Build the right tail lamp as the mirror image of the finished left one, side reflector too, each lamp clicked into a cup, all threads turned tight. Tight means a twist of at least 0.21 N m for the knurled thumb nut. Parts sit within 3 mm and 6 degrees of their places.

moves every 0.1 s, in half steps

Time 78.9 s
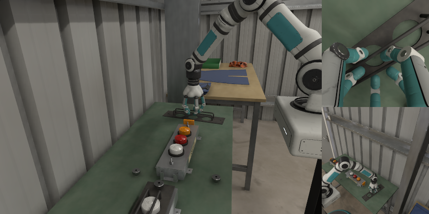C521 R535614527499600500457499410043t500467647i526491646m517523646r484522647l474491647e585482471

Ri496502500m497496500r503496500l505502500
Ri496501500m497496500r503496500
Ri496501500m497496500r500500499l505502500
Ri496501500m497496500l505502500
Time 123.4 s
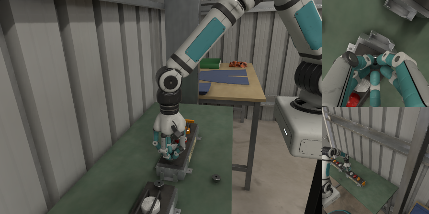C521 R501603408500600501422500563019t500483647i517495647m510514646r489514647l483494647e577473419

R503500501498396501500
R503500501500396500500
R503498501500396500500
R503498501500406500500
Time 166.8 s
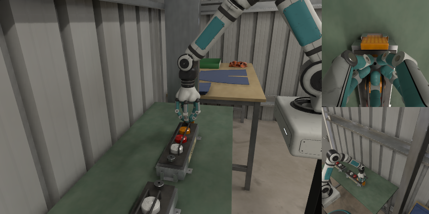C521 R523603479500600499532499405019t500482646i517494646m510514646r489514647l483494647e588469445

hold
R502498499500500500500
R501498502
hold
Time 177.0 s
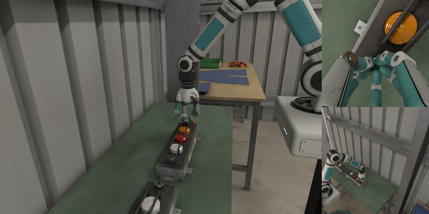C521 R523604479500600500423500563012t500486644i515493646m510510645r493513645l484497646e587469445

R505508497500504500500t500526480i462515464m475470465r521468466l539510465
Rt500526479i461515463m475470464r521468465l539510464
Rt500527479i460515462m475469463r521467464l540510463
R504508495499508498500t500527478i460515460m474468462r522467462l541510461
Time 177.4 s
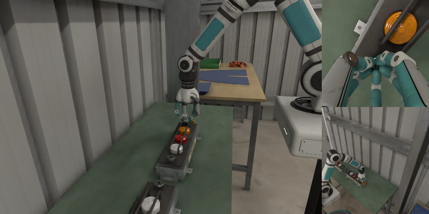C521 R523604479499600500423499564012t500487644i515493646m510510645r493513645l484497646e587469445

R504508495499522498500
R504508495499536498500
R504508495499542498500
R504508495500540500500
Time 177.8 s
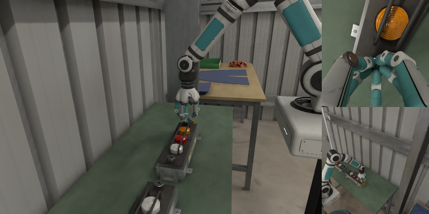C521 R523604479500600500440500580012t500486644i515493646m511510645r493513645l484497646e587469445

R504508495500526500500
hold
hold
R502508496499520498500
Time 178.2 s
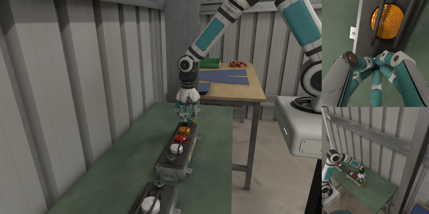C521 R523604479499600501447499585013t500486644i515493646m511510645r494513645l484498646e587469445

R502508496499536498500
R502508496499542498500
R502508496499540498500
R502508496497526499500
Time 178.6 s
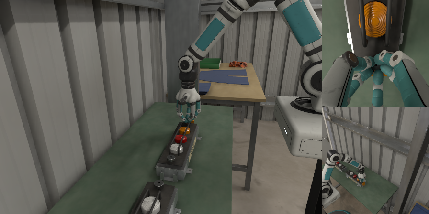C521 R523604479500600500470500596014t500486644i513490646m514509646r497514645l484501645e587469445

hold
R502508496499506498500
hold
Rm470470461r518465463l541505462
hold
R501502495
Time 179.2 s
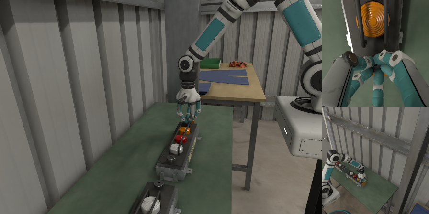C521 R523604479499600500473500596014t500486645i513490646m515508646r497514645l484501645e587469445

R501498495i461517462m471470462r518466464l540506463
Rt500521485i469514473m475477473r513472475l532505474
R502498496500502500500t500506496i488507491m487493491r501488492l513500492
Rt500494501i504502500m497507500r492501501l497495500
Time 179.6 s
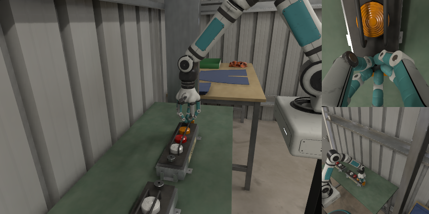C521 R523604479499600500473500596014t500486644i513490646m514509646r497515645l484501645e587469445

Rt500492502i507501501m499509501r490503502l494494501
Ri509502502m501509502r491505503l494493502
R502496499i506502502m501506502r495503502l496495502
R500490500t500499501i502502501m500502501r498501501l499497501
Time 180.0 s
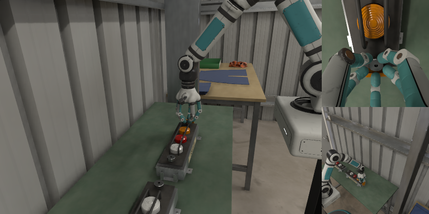C521 R523604479500600500474500596028t500478646i521493647m514517647r487518647l479494646e587469445

R500482500m499500500r500499500
R502468499501498502500l501500500
R501456495502492503500t500499500i500499500m500500499r500501500l499500500
R499452482505482509500r500501500
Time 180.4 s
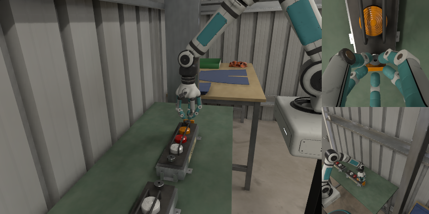C521 R523598478499600501471499596028t500478647i521494647m513518647r487517647l479493647e591467443

R495454471509472516500m501501500l499500500
R492464458513458523500
R491474448519446528500
R487482438524438530500
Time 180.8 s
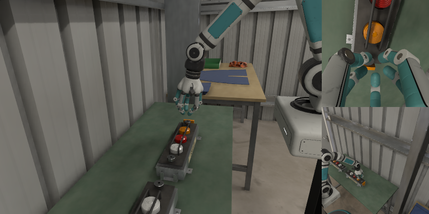C521 R520590469481598508445483582029t500477647i521493647m513518646r487518647l478493647e603461435

R485488435526434529500
R483490431527430523500
R481492428529426518500
R477494421528420509500
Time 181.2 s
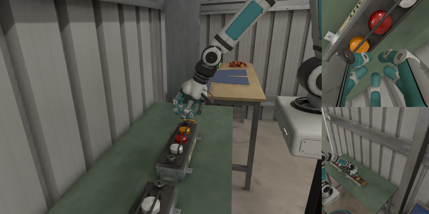C521 R516587456461591512420460545029t500477647i521493647m513518646r487518647l478493647e612459429

R474498416529418502500
R473500414530416496500
R475502413530414492500
R475508417527418487500
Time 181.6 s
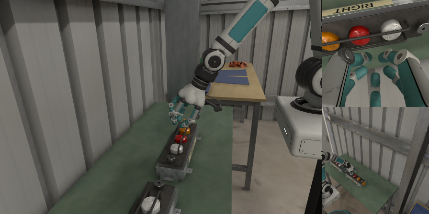C521 R510587435455589505414458471029t500477647i521493647m513518646r487518647l478493647e610460427

R477514423524424482500
R476522431519430473500
R477528437515434466500
R479534443513438462500
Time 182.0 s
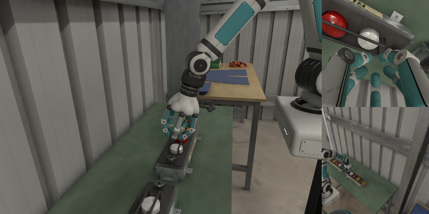C521 R505592419473596499437482425029t500477647i521493647m513518646r487518647l478493647e596463424

R482536448511442463500
R487534457506452471500
R491530468503466477500
R496522481501480486500
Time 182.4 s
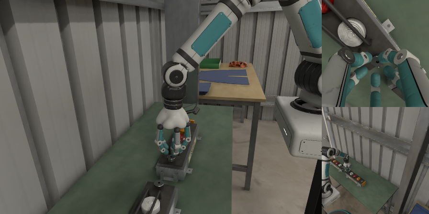C521 R502600409497600500466499406029t500477647i521493647m513518646r487518647l478493647e580471420

R499514491500490493500
R501506497
R503502501500498500500
hold
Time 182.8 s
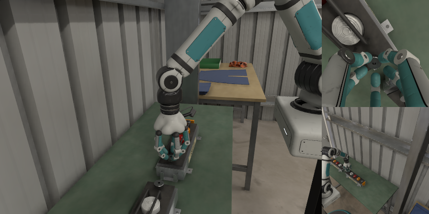C521 R501603408500600500470500405029t500477647i521493647m513518646r487518647l478493647e577473419

hold
hold
R501502502
R501508502
R503508501
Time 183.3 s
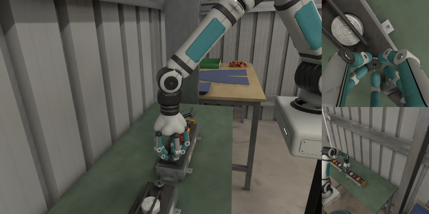C521 R501604408500600500471500404029t500477647i521493647m513518646r487518647l478493647e576473419

R503504501
hold
hold
Rt500502500i497501500m499499500r501498500l502501500
Rt500506500i494502500m497496500r503495500l505502500
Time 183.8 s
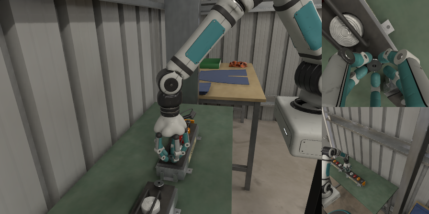C521 R501605408500600500471500404029t500477647i520493647m513518646r487518647l478493647e576473418

hold
Rt500501499i494503499m497496500r504495499l506502499
R503500501i499501499m497496500r501499499l501500499
Rm497496500
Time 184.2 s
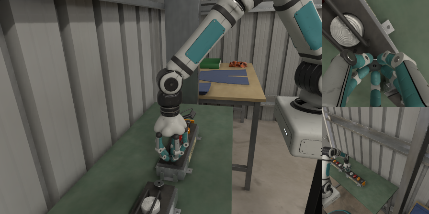C521 R501604408500600500471500404022t500479647i518494648m510514647r489515648l481494648e576473418

Rt500502499i495502498m499499499r502497498l504501498
Rt500507497i488504494m496494495r506491495l511503495
Ri489504495
hold
hold
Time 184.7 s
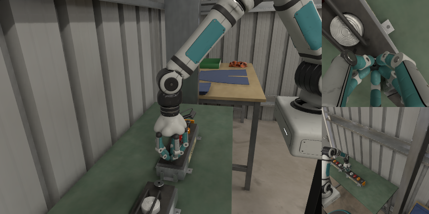C521 R501604408500600500471500404013t500485644i515494647m508511645r492512646l484495646e576473418

R503504501
R503506501t500502499i490504494m496495497r505493496l508503496
Rt500503499i489504494m496494497r505492496l509503496
R503508501t500504498i488505493m495493496r506491495l510504495
Rt500505498i488505493m494493495r507490494l512504494
Rt500506497i486505492m493492494r507489493l513505493
Ri485506491m493491493r508488492l514505492
Rt500507496i484506490m492490492r509487491l515505491
R504508502500506500500t500508495i483506489m491489491r509486490l516506490
R504508502500534500500t500509495i482507489m491488491r510486490l517506490
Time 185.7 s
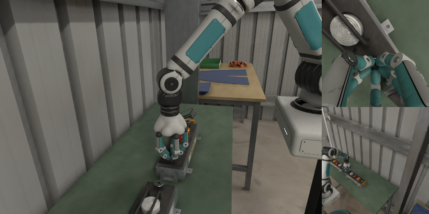C521 R501604408500600500470500405013t500485645i514495646m508511645r492512646l485495646e576473418

R504508502500562500500t500510495i481507488m490487490r511485489l518506489
R504508502500576500500t500511494i480508487m489487489r511483487l520506488
R504508502499580498500i479509486m488486488l521506487
R504508502499580498500t500512493i478509485m487485487r511481485l522506486
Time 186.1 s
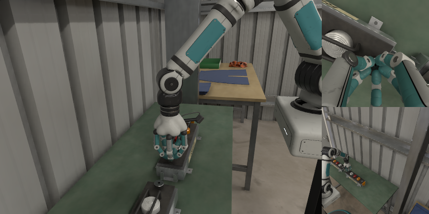C521 R501604408500600500426500433013t500485645i514493646m509510645r493513646l484496646e576473418

R505508501500580500500t500512492i477510484r512480484l523506485
R505508501500580500500t500513492i476510483m486484486r513479484l524506484
R505508501500580500500t500514491i475511482m485483484r513478482l525506483
R505508501500582500500i474512481m484482484r513477482l527505482
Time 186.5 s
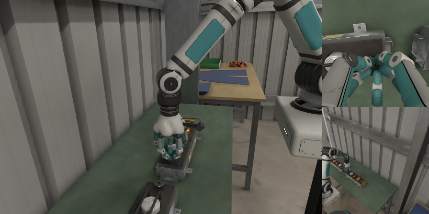C521 R501604408500600500401500485013t500486644i513491646m511509645r495514646l483498646e576473418

R505508501498576501500t500514491i474513480m482482483r513475481l528504481
R507508500497548499500t500515490i473513479m482481482r513474480l529505480
R506508499499518498500t500516489i472514478m481481480r513474478l530505479
Rt500517489i471514477m480480479r514473477l531504478
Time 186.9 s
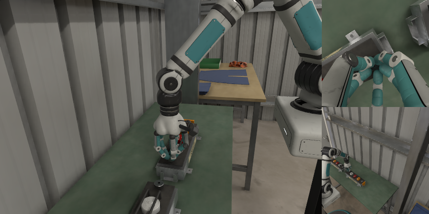C521 R501604408500600500402500520013t500486644i513491646m511508645r496515646l483499646e576473419

Rt500517488i470515476m480479478r514472476l532505477
R506508499500498500500t500518487i469515475m479478477r515471475l533505476
R506508499500476500500t500519487i469515474m479478476r515471474l534505475
R507508500499450498500t500519486i468515472m478477475r516470473l535505473
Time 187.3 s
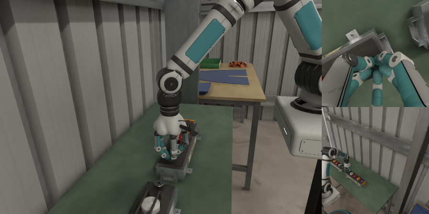C521 R501604408499600500401499512012t500486644i513492646m510509645r495514646l483498646e576473418

R507510500499438498500t500520485i467515471m479476474r517469471l536506472
R509510499499436498500t500506496i466515470m479476474r519470471l536510471
R509510499500436500500t500505497i464514469r520471470l535512470
R507510500500448500500t500506496i463512467m483478475r522471468l535513469
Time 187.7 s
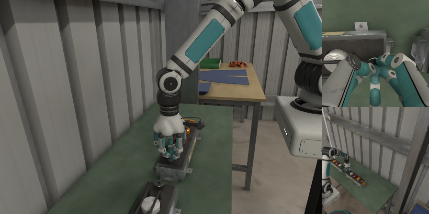C521 R501604408500600500406500466000t500499636i515497646m505506642r491511646l486493646e576473419

R506510499500472500500t500507495i462510466m483477474r523471467l535515468
Ri461509465m483477473r523470466l535516467
Rt500508494i460509464m482476472r524470465l536516466
R503498501500500500500i459509463m482475471r524469464l536517465
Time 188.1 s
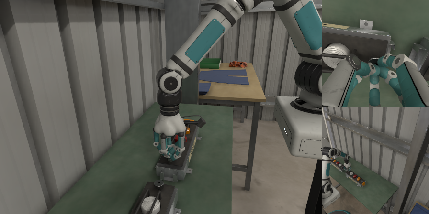C521 R501604408500600500411500455000t500499635i516499646m505506642r491510646l486492646e576473419

Rt500508493i458510462m482476471r525469463l537517464
Rt500508491i458510460m482476469r525468461l538517462
Ri457510459m482476468r525468460l538517461
Rm482476469
Rt500505495i460509465m485480476r523471466l535516467
Rt500500499i466507473m489486484r519476475l529514475
Rt500495503i473505482m493492491r515481483l522511483
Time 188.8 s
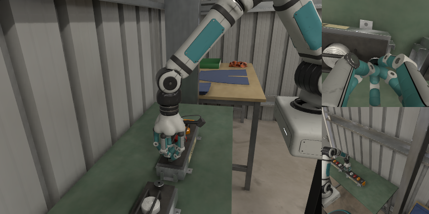C521 R501604408500600499411500455000t500497634i516499646m504505641r491510646l487492646e576473419

Rt500490506i481502489m498499498r510488490l514508490
Rt500485508i489499495m503507503r505495496l506506496
Rt500484509i494498498m505510506r503499499l502504499
Rt500495503i488500494m502505503r506494495l507506495
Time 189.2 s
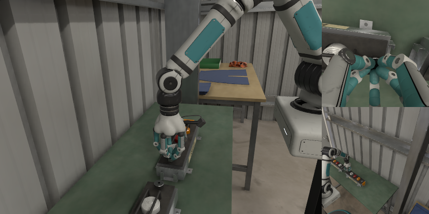C521 R501604408500600499411500455012t500483642i515499646m506509643r490510646l486492646e576473419

Rt500513493i472505481m490487488r517480482l524512482
Rt500526482i460509463m481473469r524470464l537516465
Rt500524483i457510459m482475469r526468460l539517460
Rt500514490i459510461m489484482r525469463l537517463
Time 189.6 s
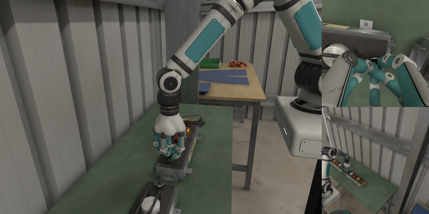C521 R501604408500600500411500455000t500494636i516499646m497503635r491510646l486492646e576473419

Rt500507495i464508470m495489491r521473472l532515472
Rt500501499i470505479m499495498r517479480l525512480
Rt500496502i478503486m503501503r513485487l518509487
Rt500491505i486500493m507508508r507492494l510506494
Rt500488506i494498497m511514510r503499498l502504498
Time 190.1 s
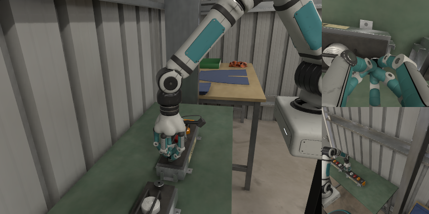C521 R501604408500600500411500455003t500489639i515499646m500504638r491510646l486492646e576473419

Rt500495503i488500494m505509506r506494495l507506495
Rt500512493i472505480m492491489r516480481l524512481
Rt500526483i460509464m481474470r524469465l537516465
Rt500524483i457510459m482475470r526467461l539517461
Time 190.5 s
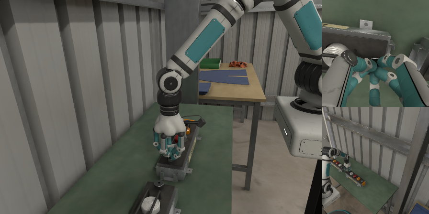C521 R501604408500600500411500455000t500493637i515499646m499504635r491510646l486492646e576473419

Rt500513490i459509461m489485483r525469463l537517463
Rt500506495i464508470m495490492r521473472l532514472
Rt500500499i470506479m499495498r517479480l525512480
Rt500495502i478503486m503502503r513485487l518509487
Rt500491506i486500493m507509508r507492494l510506494
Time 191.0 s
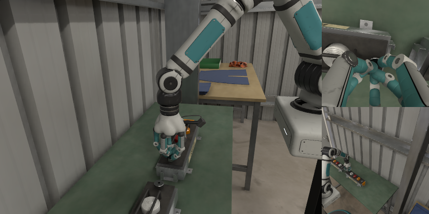C521 R501604408500600500411500455002t500492638i516499646m498504635r491510646l486492646e576473419

Rt500487507i494498498m511515511r503499498l502504498
Rt500495504i488500494m506510507r506494495l508506495
Rt500512493i472505481m491491491r516480482l524511482
Rt500526482i460509463m480473470r524469465l537516465
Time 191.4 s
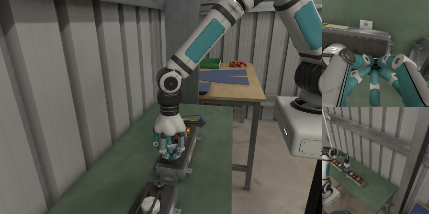C521 R501604408500600500411500455011t500486642i515499646m504512642r491510646l486492646e576473419

Rt500524482i457510459m481474470r526467461l539517461
Rt500513490i458510460m488484481r525468462l538517462
Rt500509493i461509465m491488487r523470467l535516467
Rt500499500i473505480m498499498r516481481l524511481
Rt500485507i494498495m509514510r503498496l504504496
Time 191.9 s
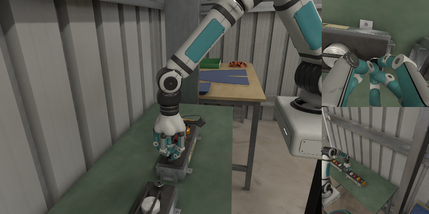C521 R501604408500600499411500455001t500494637i515499646m497505634r491511646l486493646e576473419

Rt500479510i506495500m514523514r496507501l493501501
Ri507494500m514522513r496508501l491500501
Rt500492504i508493502l491500502
R501496502i504497501m505503502r498503501l496499501
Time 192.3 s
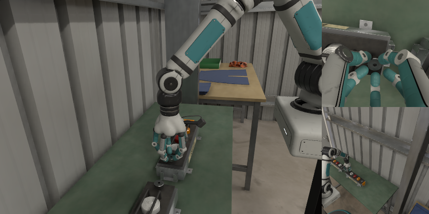C521 R501604408500600500411500455033t500474646i521494646m511525647r487517646l479493647e576473419

R503490501t500501500i501499500m503498500
R504486500501510502500i499501500m502497500
R504492500501532502500t500502500m500497499
R503498501500552500500m500497500
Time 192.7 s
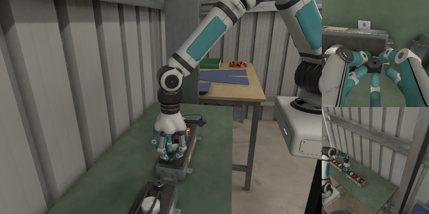C521 R501602408499600500406499465033t500475646i522493646m514523647r487518647l478493647e578472419

R504502502500558500500
R504502502500550500500m500498500
R503500501500528500500m500498500
R501500502t500501500
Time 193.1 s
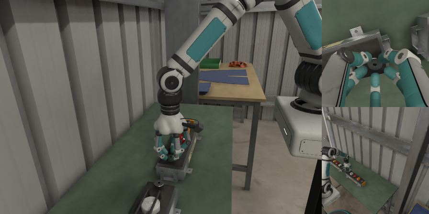C521 R501603408499600501400499499031t500476647i521493646m514521647r487518647l478493647e577473418

hold
Rm499499499
hold
Rm500498500
Rm500499500
R503502501
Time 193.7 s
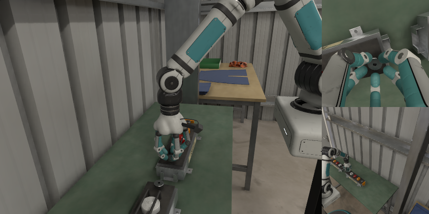C521 R501603408499600501400499499029t500477647i521493646m513518647r487518647l478493647e577473418

R503506501497498499500
R503506501
R501504502
hold
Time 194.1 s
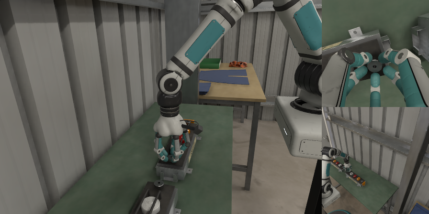C521 R501605408500600500400500498029t500477647i521493646m513518647r487518647l478493647e576473419

hold
Rt500501500m499499500r501499500l502501500
Rt500504500i496501500m497496500r503496500l505502500
Rt500505500m497496500l506502500
Rt500505500i495502500m497496500r502498500l501500499
Rt500500499i495502500m497495500r500500499
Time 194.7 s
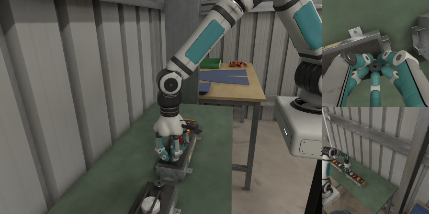C521 R501605408500600500400500498023t500481647i519494647m511515647r488517648l481494648e576473419

Rt500504498i494502497m496495497r505493496l509503496
Rt500517490i478507485m486481484r516478484l526509484
R504500502t500522487i473509479m483476478r519474479l532510479
Rt500515492i480507487m488483487r514481486l524508485
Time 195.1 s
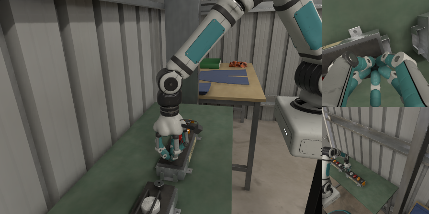C521 R501604408500600500400500498013t500486645i514495645m508511645r491513645l484495646e576473419

Ri480507486m488484486r513482486l523507485
Rt500513492m488483486r513481485l524508484
Rt500514491i478507484m487482484r514480484l525508483
R505506501m486481483r515479483l526508482
Rt500515490i476508483m486480483r515479482l527508481
R505508501t500516489i476508481m485479481r516478481l528509480
Rt500517489i475508481r516477480l529509479
Rt500518488i474509480m484478480r517476479l530509478
Ri473509479m483477479r517475478l531509477
Rt500519487i472509478m483476478r518475477l532510476
R505508501500502500500t500520486i471510476m482476476r518474476l532510475
R505508501500514500500i470510476m482475476r519473475l533510474
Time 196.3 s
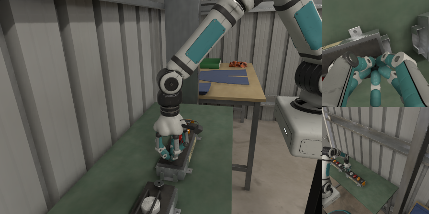C521 R501604408499600500400499500013t500486644i514495645m508511645r491513645l484495646e576473419

R503508501499530498500t500521485i469510474m481474474r519472474l534510473
R504508500499538498500t500522484m480474473r519472472l535510471
R504508500500542500500i468512472m479474472r519471472
R504508500500542500500t500523483i467513471m478473471r519470470l537510469
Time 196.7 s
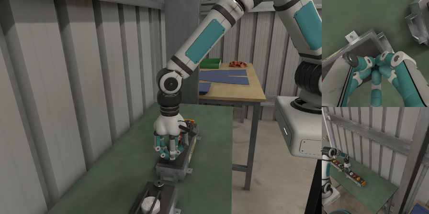C521 R501604408499600500403500523012t500486644i514493645m510510645r493513645l484496646e576473419

R504508500500540500500i466513469m477473469r519470469l537510468
R504508500500530500500t500524482m477472469r520469468l538510467
Rt500525481i465513467m477471467r520468467l539510466
Ri464514466m476471466r521468465l540510464
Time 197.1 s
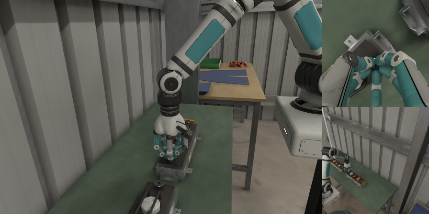C521 R501604408499600500409499541012t500487644i514493645m510510645r493513645l484497646e576473419

Rt500526480i464514465m476470465r521467465
R504508500499504498500t500526479i463514464m475470464r521467463l541511462
R504508500499520498500t500527478i462514463m475469463r522466462l542511461
R504508500500540500500
R506508499500550500500
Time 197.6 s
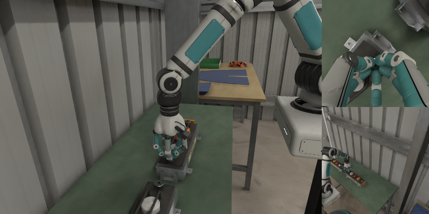C521 R501604408499600500415500553012t500486644i514493645m510510645r493513645l484497646e576473419

R504508500499550498500
R503508498499536498500
hold
R505508497500506500500
